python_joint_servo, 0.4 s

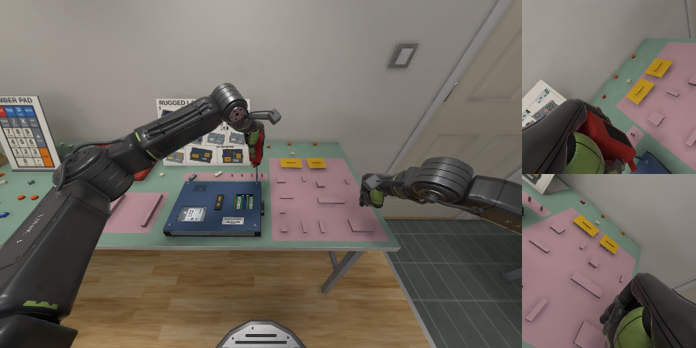R joints 86 79 -85 129 -119 69 -124, 431 -304 908, -1 1 -100, 100 -1 -1, 0, tips 21 44 80, 17 46 124, 6 43 75, -10 41 66, -23 39 59. L joints 88 20 -73 82 61 -76 41, 598 15 982, 1 -3 -100, -94 34 -2, 36, tips 15 -21 124, 21 -73 125, 4 -71 126, -13 -65 121, -28 -68 109. Torso joints 344. Base. Head 0 42. Camera 107 -2 1319, 74 0 -67, 0 -100 0
right.servo_j([1.505, 1.380, -1.484, 2.244, -2.080, 1.197, -2.172])
right.gripper.move(0.000)
right.move_thumb(0.021, 0.044, 0.080)
right.move_index(0.017, 0.046, 0.124)
right.move_middle(0.006, 0.043, 0.075)
right.move_ring(-0.010, 0.041, 0.066)
right.move_little(-0.023, 0.039, 0.059)
left.servo_j([1.534, 0.343, -1.270, 1.424, 1.072, -1.323, 0.713])
left.gripper.move(0.036)
left.move_thumb(0.015, -0.021, 0.124)
left.move_index(0.021, -0.073, 0.125)
left.move_middle(0.004, -0.071, 0.126)
left.move_ring(-0.013, -0.065, 0.121)
left.move_little(-0.028, -0.068, 0.109)
torso.move(0.344)
base.move(0.000, 0.000, 0.000)
head.move(0.000, 0.734)

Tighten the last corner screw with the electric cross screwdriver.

right.servo_j([1.505, 1.380, -1.484, 2.245, -2.080, 1.197, -2.172])
right.move_thumb(0.021, 0.044, 0.081)
right.move_index(0.017, 0.048, 0.125)
right.move_middle(0.006, 0.044, 0.075)
right.move_ring(-0.010, 0.040, 0.067)
right.move_little(-0.022, 0.038, 0.060)
left.servo_j([1.531, 0.343, -1.271, 1.421, 1.072, -1.322, 0.710])
left.gripper.move(0.020)
left.move_thumb(0.016, -0.061, 0.108)
left.move_index(0.020, -0.051, 0.119)
left.move_middle(0.004, -0.056, 0.120)
left.move_ring(-0.012, -0.061, 0.120)
